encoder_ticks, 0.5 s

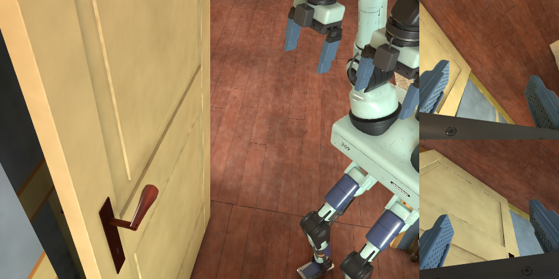R joints -80 17 -57 62 -10 105 21, 304 -90 1195, 6 -1 -100, 2 100 -1, 94. L joints -91 18 -73 66 -5 106 17, 281 95 1192, 0 0 -100, 0 100 0, 94. Torso joints 266. Camera 889 440 1653, -40 -62 -68, -84 54 0
1139,2244,1400,2752,1938,3244,2283,94,1010,2255,1223,2799,1994,3258,2241,94,266

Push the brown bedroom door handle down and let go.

1222,2330,1401,2812,1906,2910,2328,94,1010,2255,1223,2798,1995,3258,2240,94,266
